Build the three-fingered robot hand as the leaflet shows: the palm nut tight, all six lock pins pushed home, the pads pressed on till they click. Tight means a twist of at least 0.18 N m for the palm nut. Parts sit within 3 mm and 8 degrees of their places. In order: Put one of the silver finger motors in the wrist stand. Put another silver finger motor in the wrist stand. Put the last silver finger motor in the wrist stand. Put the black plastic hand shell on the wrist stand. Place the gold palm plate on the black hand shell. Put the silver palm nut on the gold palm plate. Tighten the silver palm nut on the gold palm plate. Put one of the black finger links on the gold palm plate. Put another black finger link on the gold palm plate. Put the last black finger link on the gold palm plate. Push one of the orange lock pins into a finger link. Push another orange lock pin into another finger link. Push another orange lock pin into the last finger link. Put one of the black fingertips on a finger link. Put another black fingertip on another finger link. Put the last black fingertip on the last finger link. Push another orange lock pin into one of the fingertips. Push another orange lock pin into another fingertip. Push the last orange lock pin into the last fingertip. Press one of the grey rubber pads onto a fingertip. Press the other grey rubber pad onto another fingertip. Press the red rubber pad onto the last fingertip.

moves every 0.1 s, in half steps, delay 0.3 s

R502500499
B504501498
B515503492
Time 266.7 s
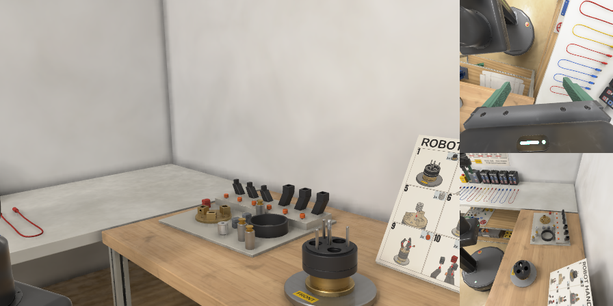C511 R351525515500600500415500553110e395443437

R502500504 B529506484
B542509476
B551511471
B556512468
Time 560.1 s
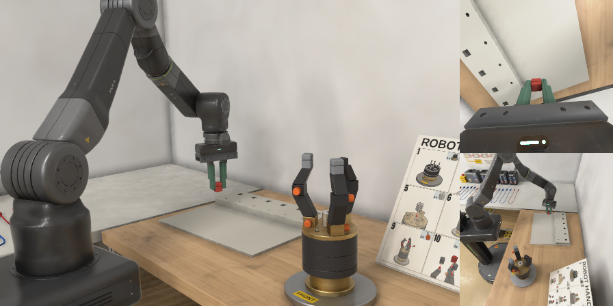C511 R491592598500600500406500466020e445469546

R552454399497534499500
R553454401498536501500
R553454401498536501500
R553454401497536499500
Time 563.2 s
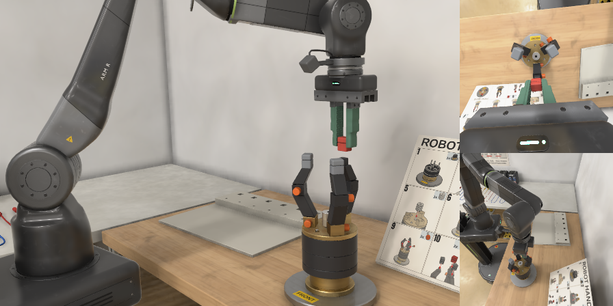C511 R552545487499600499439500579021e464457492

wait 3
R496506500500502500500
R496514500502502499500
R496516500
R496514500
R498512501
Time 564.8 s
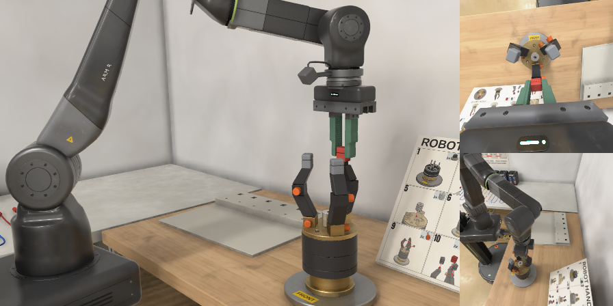C511 R552550487500600500439500579021e465458492

R497516499
R498520501
R496520502
hold
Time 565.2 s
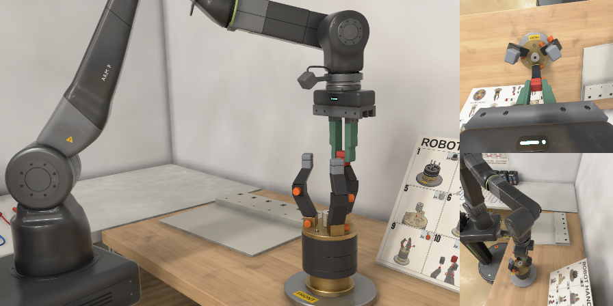C511 R552552487500600500439500579021e466458492

hold
R497510499
R497502499
R498492501
R496486502
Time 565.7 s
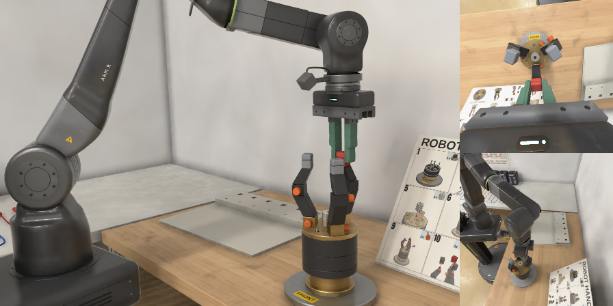C511 R551552487501600500439501579021e466458492

R496486500
hold
hold
R499500503
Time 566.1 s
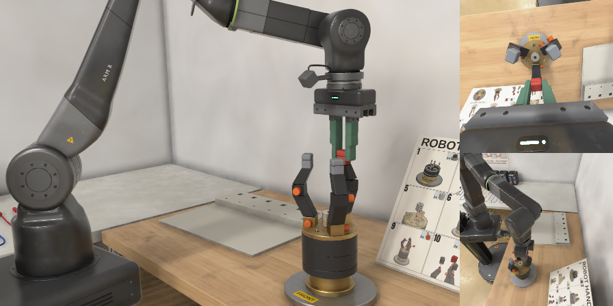C511 R551551487499600499439500579021e466458492

R499506503
hold
hold
hold
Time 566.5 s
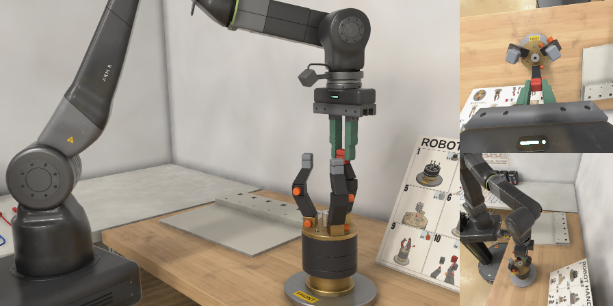C511 R552551487499600499439500579021e466458493

hold
R496500500500500500513
hold
hold
hold
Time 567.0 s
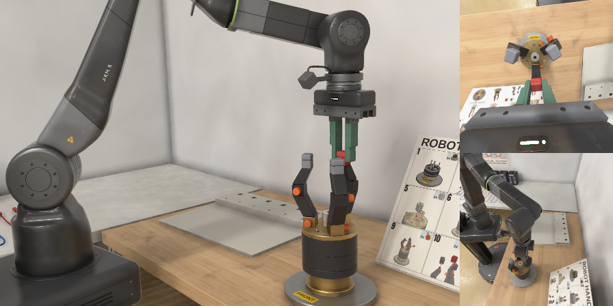C511 R552552487500600500439500579021e466458492

R497496499
R497482499
R496466500
R491450500
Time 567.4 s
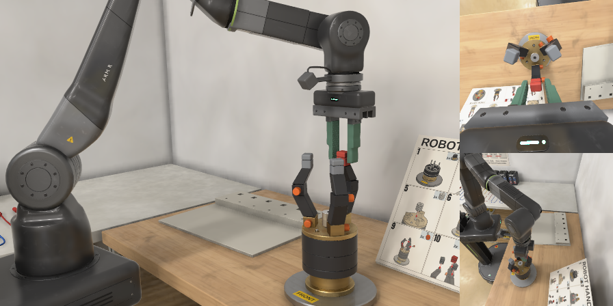C511 R551552487499600500439500579034e466458492

R483438497
R470432498
R460436496
R465450498
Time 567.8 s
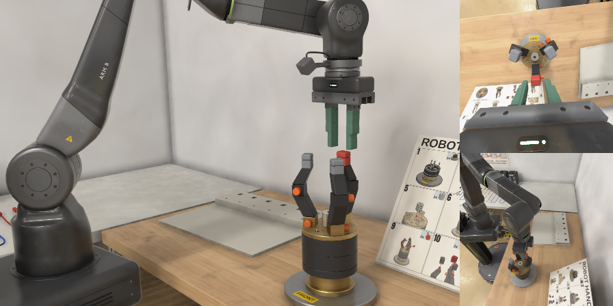C511 R550542487500600500439500579034e462456492

R477470498
R489488501
R496496500
hold
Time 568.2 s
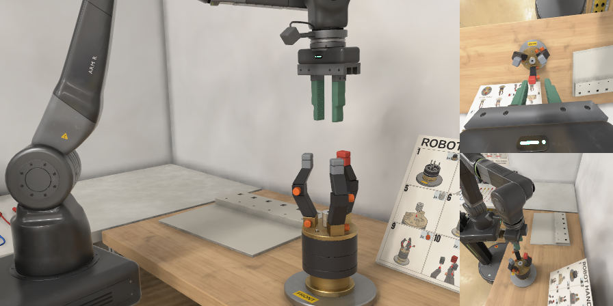C511 R544532487500600500439500579034e454452491

hold
hold
R496498502
hold
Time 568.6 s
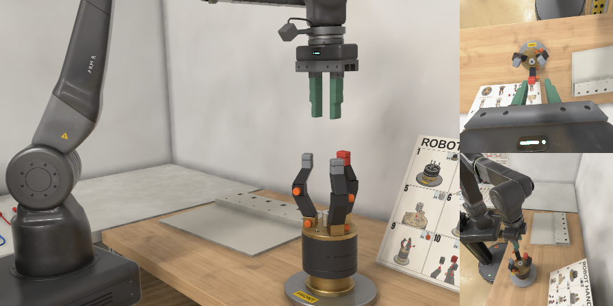C511 R543531486500600500439500579034e453452491

hold
hold
hold
hold
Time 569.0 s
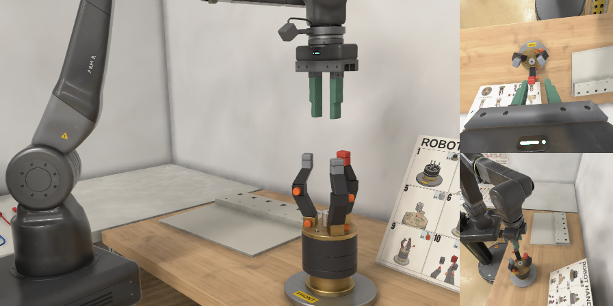C511 R543531487499600500439500579034e453452491

hold
hold
hold
hold
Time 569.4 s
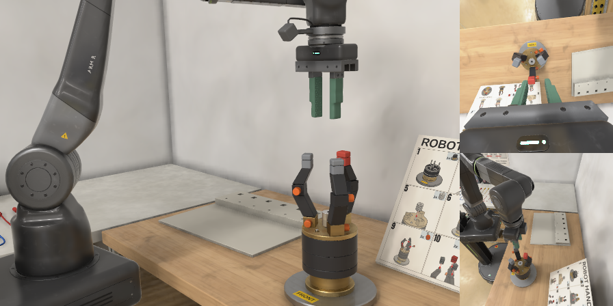C511 R543531487499600500439500579034e453452491

done
